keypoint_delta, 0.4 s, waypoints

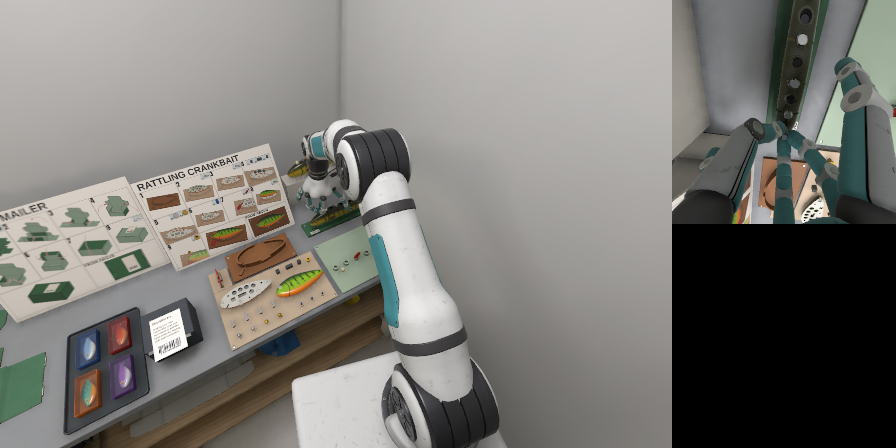R -54 731 704, 0 100 0, -27 0 -96, 5, tips 0 -10 146, 89 -29 145, 7 9 146, -6 9 147, -90 -29 145. Base. Camera 814, 0 76 65, 100 0 0

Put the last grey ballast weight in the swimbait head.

R500508499499500496502500506t500510494i500500500m495493495r505492495l500500500 B500500500
